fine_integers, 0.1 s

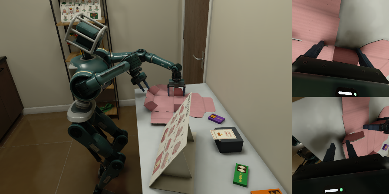R 384 115 61, 49 -6 -87, 86 -12 50, 34. L 610 92 15, 0 0 -100, 100 -10 0, 100. Base. Camera 437 -1374 826, -3 87 -49, 100 1 -5
38364,11520,6129,20426,17898,4816,3449,61019,9150,1502,23246,21116,11,10041,0,0,0

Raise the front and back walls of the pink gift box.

40685,11107,6323,19583,17140,5688,3511,60777,9225,902,23325,21131,-23,10024,-1,13,4
